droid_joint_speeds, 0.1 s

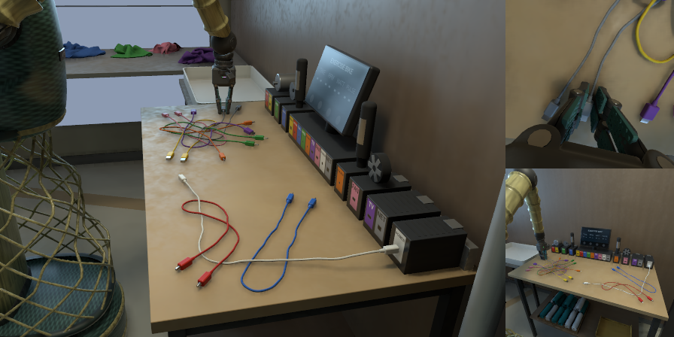R joints 128 -17 27 95 -21 -34 140, 682 160 19, -1 0 -100, -100 4 1, 15. Torso joints 660. Base. Camera 564 -1401 523, 13 89 -43, 99 -13 2

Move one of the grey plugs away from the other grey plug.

[0.08, 0.09, 0.06, 0.07, -0.09, -0.05, -0.21, 1.00, -0.001, 0.000, 0.000, 0.00]
